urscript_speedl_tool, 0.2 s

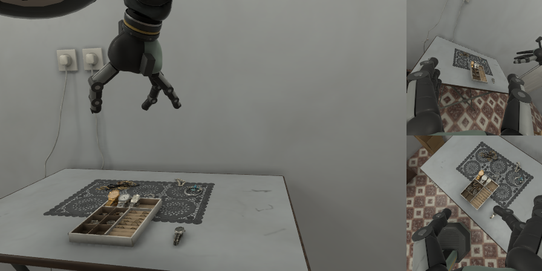R -153 42 553, -36 82 44, 80 3 59, 82, tips 0 -55 145, 23 102 129, 0 45 147, -23 102 129. L -536 32 387, 41 23 88, 87 -40 -30, 126, tips 0 76 145, 23 -74 147, 0 -74 147, -23 -74 147. Camera 359, -1 19 98, 100 3 0

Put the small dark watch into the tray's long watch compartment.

speedl(in_tool([-0.020, 0.019, 0.018, -0.04, 0.03, 0.11]), a=5) # right
rq_move(115) # right
set_thumb([0.000, 0.025, 0.001]) # right
set_index([0.000, 0.000, 0.000]) # right
set_middle([0.000, 0.002, 0.001]) # right
set_ring([0.000, 0.000, 0.000]) # right
speedl(in_tool([0.000, 0.000, 0.000, 0.00, 0.00, 0.00]), a=5) # left
rq_move(0) # left
set_thumb([0.000, 0.000, 0.000]) # left
set_index([0.000, 0.000, 0.000]) # left
set_middle([0.000, 0.000, 0.000]) # left
set_ring([0.000, 0.000, 0.000]) # left
